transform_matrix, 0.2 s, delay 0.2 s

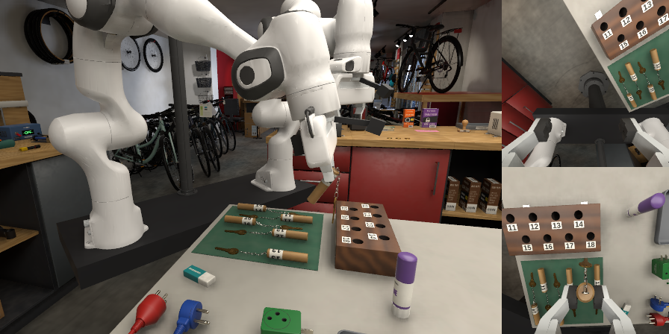R 653 -121 175, 22 13 -97, 52 -86 0, 17. L 533 125 252, 0 0 -100, 0 -100 0, 80. Camera 960 -568 326, -74 62 -26, 64 76 -2
right matrix: 0.828 0.516 0.220 0.653 0.499 -0.857 0.131 -0.121 0.256 0.001 -0.967 0.175; gripper: 0.017
left matrix: 1.000 0.000 0.000 0.533 0.000 -1.000 0.000 0.125 0.000 0.000 -1.000 0.252; gripper: 0.080

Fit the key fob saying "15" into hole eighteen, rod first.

right matrix: 0.741 0.479 0.470 0.688 0.405 -0.878 0.257 -0.110 0.535 0.000 -0.845 0.165; gripper: 0.000
